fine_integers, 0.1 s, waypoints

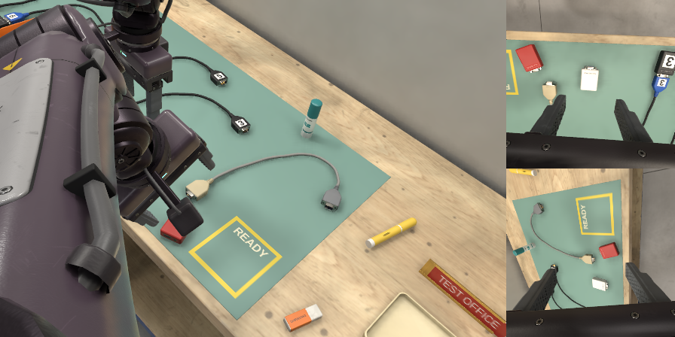R 556 -121 237, 49 8 -87, -87 4 -49, 89. L 658 94 175, 0 1 -100, 5 100 1, 63. Camera 317 -389 684, 56 38 -74, 68 -71 15
55629,-12080,23687,-18850,19152,-4072,8901,65834,9399,17509,794,31376,107,6284

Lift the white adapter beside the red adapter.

55566,-12078,22717,-18851,19143,-4071,8900,65791,9397,16564,739,31408,5,6284
